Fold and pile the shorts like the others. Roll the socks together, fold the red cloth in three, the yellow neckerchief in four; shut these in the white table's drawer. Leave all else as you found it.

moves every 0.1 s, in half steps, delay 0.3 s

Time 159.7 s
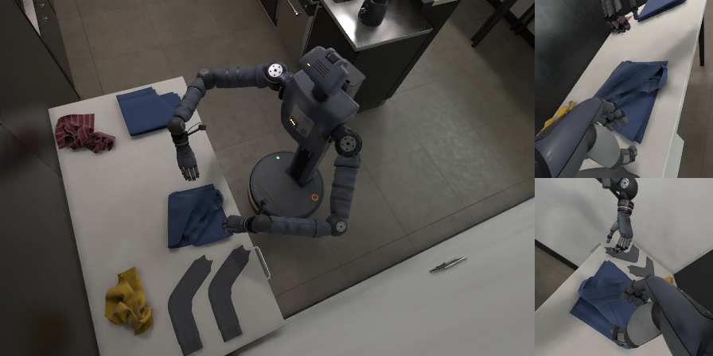C564 R457825408505599490532489406049t515518624i521581625m504583625r487585622l473583611e466789509 L506840349500600501596500472039t515479624i521426625m504424625r487423622l472421609e608801342

R500518493506532502500t500499500r500496500l499504498 L460506497t500498500m500502500r500502500l500502500
R500522493506532502500t500506500i500497500m500499500l500499499e498494499 L464506498499496502500t500492499i500504500m500503500
R500522493504530501500t500503500m500497500r500497500l500499499 L467508500t500499500i500502500r500502500l500502500
R503520492504530501500t500508499i500496500l500495500 L472508501500496500500t500494499i500503499
R505522491504530501500t501519496i500490499m500494499r500496500l500496500 L473508499500496500500t500502501i500501500m500502500r500503500l500502500
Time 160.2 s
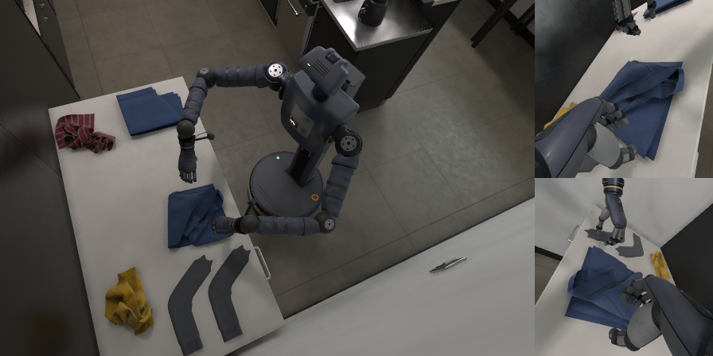C564 R457830407501600496503496400051t515514624i521580625m504580625r487580622l472584610e466789510 L495842348500600500597500474035t515477624i521428625m504427625r487427622l473425609e597801345

R505524491503528500500t500501500i500499500m500499500r500497500 L477508497t500497500i500502500r500502500l500502500
R505524491502526501500t500508499i500494500m500496500r500496500l500496500 L480510500500496500500t500501501i500501501m500502500r500502500l500503500
R503526492502526501500t499493502i500501501r500497500 L483512499t500494499i500502500m500502500
R505528491500526500500t500503500i500497500m500499500r500495500l500495500 L484514501499496502500t499500500m500502500r500502500l500503500
R508530486500526500500t501516496i500490498m500495499 L487516500499494502500t500495499i500503500r500502500
